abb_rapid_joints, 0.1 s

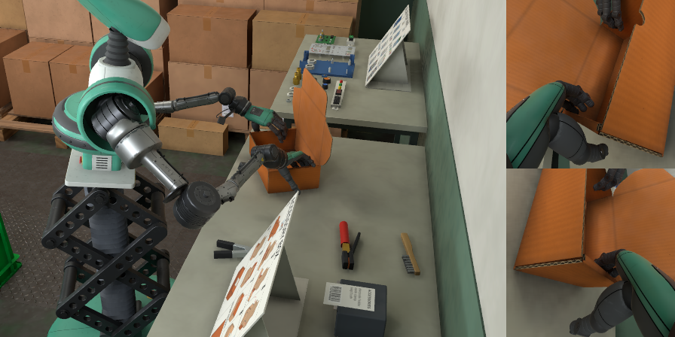R joints 51 37 -62 100 33 -40 -14, 577 -39 48, 55 -8 -83, 36 92 15, 82, tips 15 -3 124, 21 96 125, 3 92 125, -14 94 122, -36 88 109. L joints 8 37 -6 113 44 -47 -31, 543 239 60, 47 6 -88, -68 66 -31, 62, tips 15 -8 124, 21 -85 125, 4 -86 126, -12 -87 122, -33 -81 111. Torso joints 237. Base. Camera 157 -1586 993, 15 86 -49, 99 -16 2
T_ROB_R: MoveAbsJ [51.4,37.1,-62.2,100.5,33.3,-40.5,-14.3], vmax, fine, tool0;
T_ROB_R: g_MoveTo 82.1;
T_ROB_R: Set_thumb [14.9,-3.0,124.4];
T_ROB_R: Set_index [20.8,96.1,125.2];
T_ROB_R: Set_middle [3.2,92.3,125.3];
T_ROB_R: Set_ring [-13.7,93.8,122.0];
T_ROB_R: Set_little [-36.0,88.1,108.6];
T_ROB_L: MoveAbsJ [8.1,36.8,-5.9,113.3,44.0,-46.8,-30.6], vmax, fine, tool0;
T_ROB_L: g_MoveTo 62.3;
T_ROB_L: Set_thumb [15.0,-8.3,124.3];
T_ROB_L: Set_index [21.3,-85.4,125.4];
T_ROB_L: Set_middle [4.1,-85.9,125.6];
T_ROB_L: Set_ring [-12.3,-86.6,121.8];
T_ROB_L: Set_little [-32.8,-80.9,110.8];
Set_torso [236.7];
Set_base [0.0,0.0,0.0];

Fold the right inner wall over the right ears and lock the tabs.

T_ROB_R: MoveAbsJ [51.5,35.5,-62.6,98.8,33.3,-42.1,-13.6], vmax, fine, tool0;
T_ROB_R: g_MoveTo 83.4;
T_ROB_R: Set_thumb [14.8,-3.1,124.4];
T_ROB_R: Set_index [21.0,95.4,125.4];
T_ROB_R: Set_middle [4.2,95.3,125.3];
T_ROB_R: Set_ring [-16.1,79.4,121.9];
T_ROB_R: Set_little [-26.3,81.2,110.0];
T_ROB_L: MoveAbsJ [8.9,36.2,-6.5,113.6,42.4,-48.1,-29.4], vmax, fine, tool0;
T_ROB_L: g_MoveTo 64.2;
T_ROB_L: Set_thumb [15.2,-7.8,124.3];
T_ROB_L: Set_index [21.3,-86.0,125.3];
T_ROB_L: Set_middle [4.2,-86.8,125.6];
T_ROB_L: Set_ring [-14.6,-61.3,116.4];
T_ROB_L: Set_little [-25.8,-107.9,100.8];
